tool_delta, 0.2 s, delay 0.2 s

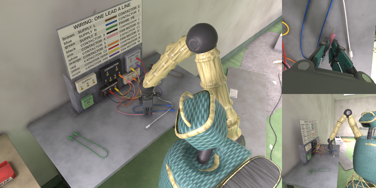R 37 1159 970, 3 100 0, 13 -1 -99, 11. Base. Camera 1193, 0 72 70, 100 0 0

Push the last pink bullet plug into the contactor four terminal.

R472482443502500440489 B500500500
